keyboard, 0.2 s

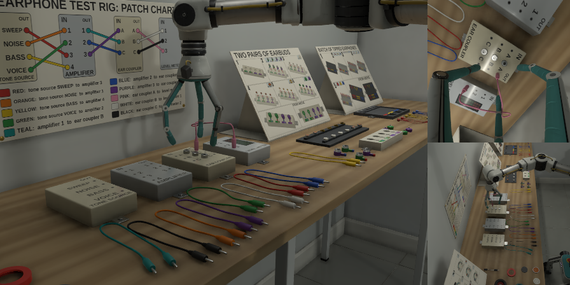R -47 252 1038, 0 100 0, -77 1 64, 99, tips 0 -56 200, 48 28 200, -48 28 199. Base. Camera 318, 0 25 97, 100 0 0

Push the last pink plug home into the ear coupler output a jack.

> r4
